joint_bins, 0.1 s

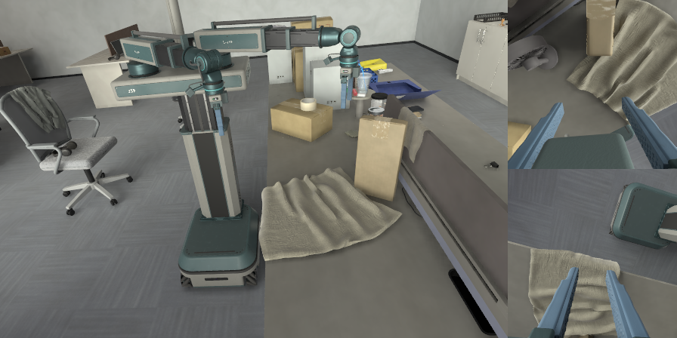R joints -44 94 62 0 -90 -56, 448 221 401, 0 0 -100, -98 -18 0, 37. L joints 67 78 92 0 -90 -4, 269 697 400, 0 0 -100, 90 -44 -1, 80. Torso joints 900. Camera 1442 432 848, -84 -10 -53, -5 99 -10

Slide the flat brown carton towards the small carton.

128 128 128 128 128 128 118 127 136 136 128 128 126 255 128
